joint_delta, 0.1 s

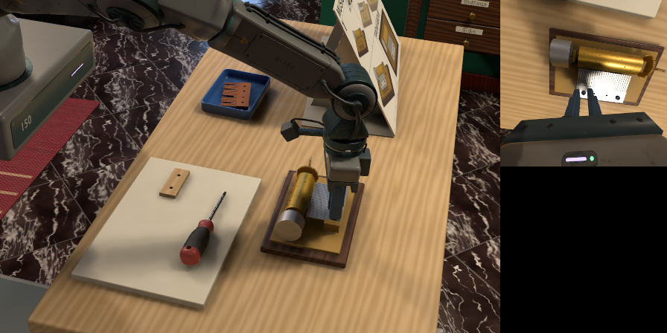R joints 23 71 41 66 -47 59 -172, 709 -26 60, 0 0 -100, -25 97 0, 13. Torso joints 596. Base. Camera 824 -1094 898, -20 79 -58, 96 27 4

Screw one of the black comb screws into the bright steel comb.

R499501499499500501500494 B500500500
